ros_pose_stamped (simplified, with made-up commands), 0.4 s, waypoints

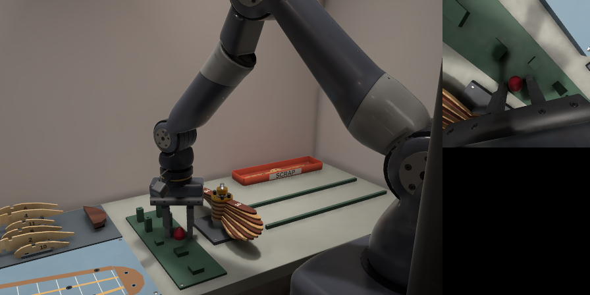R 487 211 20, 0 0 -100, 50 86 0, 37. Base. Camera -277 539 476, 83 -47 -30, -50 -87 0
pose: {position: {x: 0.4872, y: 0.2110, z: 0.0201}, orientation: {x: 0.260, y: 0.965, z: 0.000, w: 0.003}}
gripper: {position: 0.0373}
base: {forward: 0.0000, left: 0.0000, turn_left: 0.000}

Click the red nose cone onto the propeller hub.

pose: {position: {x: 0.4863, y: 0.2109, z: 0.0199}, orientation: {x: 0.260, y: 0.965, z: 0.000, w: 0.002}}
gripper: {position: 0.0173}
base: {forward: 0.0001, left: -0.0001, turn_left: 0.000}
